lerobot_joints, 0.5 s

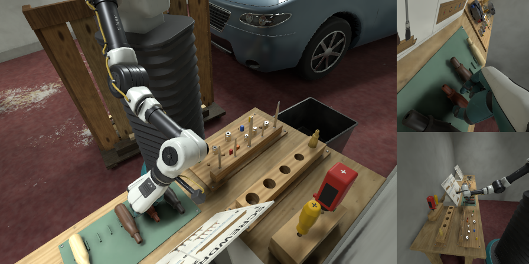R joints 25 27 50 -11 -100 89, 341 -560 17, -32 13 -94, -37 -93 0, 16, tips 15 25 125, 16 68 126, 6 44 74, -10 40 66, -21 39 60. Torso joints 432. Base. Camera 669 -753 598, -41 61 -68, 87 48 -9
{"j1.pos": 25.0, "j2.pos": 26.9, "j3.pos": 50.1, "j4.pos": -11.2, "j5.pos": -99.7, "j6.pos": 88.5, "grip.pos": 16, "thumb_x.pos": 15.4, "thumb_y.pos": 25.1, "thumb_z.pos": 124.7, "index_x.pos": 15.6, "index_y.pos": 68.2, "index_z.pos": 125.7, "middle_x.pos": 6.4, "middle_y.pos": 43.7, "middle_z.pos": 73.8, "ring_x.pos": -9.5, "ring_y.pos": 40.1, "ring_z.pos": 65.8, "little_x.pos": -21.3, "little_y.pos": 39.3, "little_z.pos": 59.7, "t1.pos": 431.5, "forward.pos": 0.0, "left.pos": 0.0, "turn_left.pos": 0.0}

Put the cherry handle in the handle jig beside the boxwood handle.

{"j1.pos": 25.1, "j2.pos": 26.7, "j3.pos": 49.2, "j4.pos": -11.3, "j5.pos": -98.8, "j6.pos": 88.8, "grip.pos": 0, "thumb_x.pos": 16.2, "thumb_y.pos": 35.7, "thumb_z.pos": 122.1, "index_x.pos": 16.4, "index_y.pos": 58.0, "index_z.pos": 123.2, "middle_x.pos": 6.4, "middle_y.pos": 43.7, "middle_z.pos": 71.8, "ring_x.pos": -9.5, "ring_y.pos": 40.1, "ring_z.pos": 63.8, "little_x.pos": -21.3, "little_y.pos": 39.3, "little_z.pos": 57.7, "t1.pos": 431.6, "forward.pos": 0.1, "left.pos": 0.0, "turn_left.pos": 0.0}
